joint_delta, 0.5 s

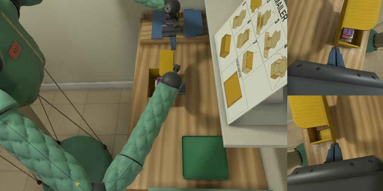R joints 48 39 -62 106 69 -72 -24, 737 -60 179, 9 45 -89, 98 -18 1, 2. L joints 58 51 -70 95 93 -70 -61, 783 240 178, -5 -46 -89, -99 13 -1, 2. Torso joints 858. Base. Camera 649 -812 1161, -4 61 -79, 99 -8 -12

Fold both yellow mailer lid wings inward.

R462503511562360505743498 L480539494575417592732498 B500500500
